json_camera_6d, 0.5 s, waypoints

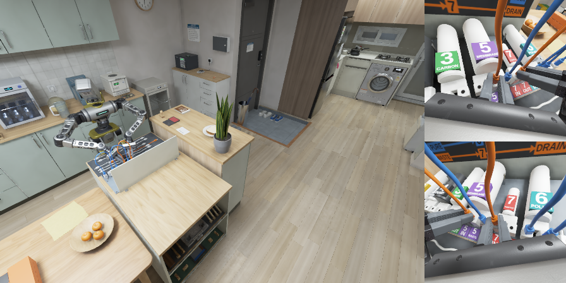R -762 165 1596, 79 59 15, -29 57 -77, 13. L -711 132 1641, 26 92 -28, -95 19 -25, 13. Base. Camera 1151, 0 -80 -60
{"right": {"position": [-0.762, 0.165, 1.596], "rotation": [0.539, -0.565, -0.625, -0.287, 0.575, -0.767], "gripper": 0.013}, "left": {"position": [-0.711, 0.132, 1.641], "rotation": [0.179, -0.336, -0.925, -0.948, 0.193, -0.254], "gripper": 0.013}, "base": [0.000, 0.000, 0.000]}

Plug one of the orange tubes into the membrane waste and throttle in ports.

{"right": {"position": [-0.761, 0.192, 1.615], "rotation": [0.578, -0.528, -0.622, -0.285, 0.584, -0.760], "gripper": 0.000}, "left": {"position": [-0.711, 0.159, 1.660], "rotation": [0.201, -0.288, -0.936, -0.947, 0.186, -0.260], "gripper": 0.000}, "base": [0.000, 0.000, 0.000]}
